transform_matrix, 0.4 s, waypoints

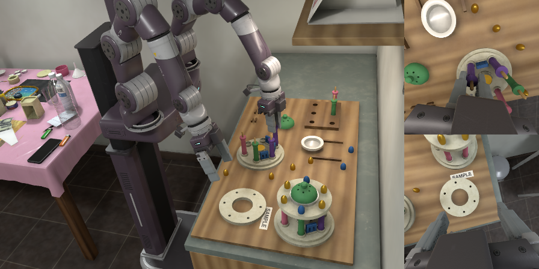R 348 -305 197, 37 -15 -92, -7 -99 13, 94. L 444 8 124, 7 -4 -100, -42 -91 1, 21. Base. Camera 673 -1109 944, -34 74 -58, 94 31 -14
right matrix: 0.927 -0.069 0.368 0.348 -0.014 -0.989 -0.149 -0.305 0.374 0.133 -0.918 0.197; gripper: 0.094
left matrix: 0.904 -0.423 0.065 0.444 -0.421 -0.906 -0.037 0.008 0.075 0.006 -0.997 0.124; gripper: 0.021
base: 0.000 0.000 0.000

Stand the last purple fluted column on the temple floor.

right matrix: 0.927 -0.069 0.368 0.348 -0.014 -0.989 -0.150 -0.305 0.374 0.134 -0.918 0.197
left matrix: 0.904 -0.423 0.065 0.441 -0.422 -0.906 -0.036 0.008 0.074 0.005 -0.997 0.118; gripper: 0.017
